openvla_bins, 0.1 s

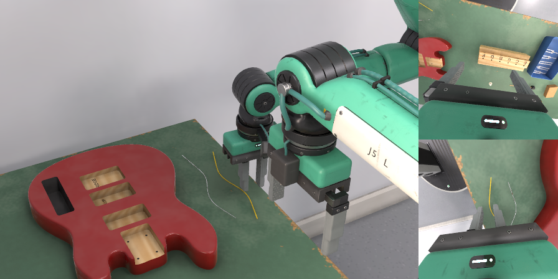R 86 85 1214, 1 82 57, -93 22 -31, 24. L 123 102 802, 1 83 56, 48 49 -73, 110. Base. Camera 802, -1 -83 -56

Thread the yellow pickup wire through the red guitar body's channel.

127 129 129 128 127 128 44 128 128 128 128 128 128 255 128 128 128
